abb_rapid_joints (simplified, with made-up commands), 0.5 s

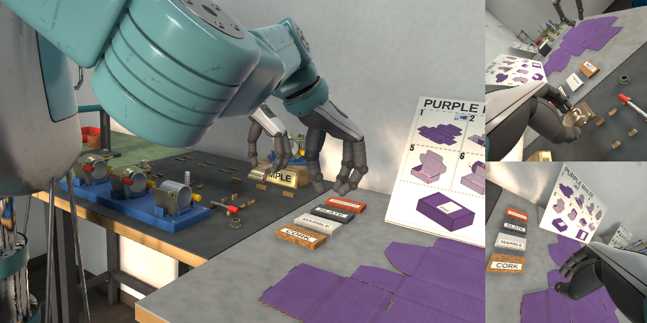R joints 52 29 -65 99 23 -78 61, 523 -117 148, 0 0 -100, 100 0 0, 17, tips 15 31 124, 21 63 126, 4 63 126. L joints 71 43 -95 82 83 -34 -12, 524 198 94, -2 4 -100, -65 75 5, 40, tips 15 -19 124, 23 -74 125, 6 -73 125. Torso joints 400. Base. Camera 229 -661 335, 26 93 -25, 97 -25 6
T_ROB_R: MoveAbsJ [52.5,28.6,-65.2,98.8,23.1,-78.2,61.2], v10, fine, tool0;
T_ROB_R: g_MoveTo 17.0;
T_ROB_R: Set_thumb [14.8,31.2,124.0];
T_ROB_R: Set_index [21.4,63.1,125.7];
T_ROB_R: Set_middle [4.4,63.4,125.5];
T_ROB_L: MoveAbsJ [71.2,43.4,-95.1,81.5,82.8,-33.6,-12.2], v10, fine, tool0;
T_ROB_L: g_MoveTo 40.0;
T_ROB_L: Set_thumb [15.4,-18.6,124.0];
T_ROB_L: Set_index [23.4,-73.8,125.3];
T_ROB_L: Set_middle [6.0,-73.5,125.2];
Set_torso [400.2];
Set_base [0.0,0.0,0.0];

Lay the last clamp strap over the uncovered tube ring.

T_ROB_R: g_MoveTo 17.2;
T_ROB_R: Set_thumb [15.0,31.1,124.0];
T_ROB_R: Set_index [21.3,63.1,125.3];
T_ROB_R: Set_middle [4.4,63.4,125.6];
T_ROB_L: MoveAbsJ [72.2,53.1,-95.3,115.1,56.4,-46.0,23.0], v300, fine, tool0;
T_ROB_L: g_MoveTo 25.1;
T_ROB_L: Set_thumb [16.2,-33.6,121.2];
T_ROB_L: Set_index [22.7,-66.3,124.1];
T_ROB_L: Set_middle [5.7,-65.1,123.1];
Set_base [0.0,-0.1,0.0];
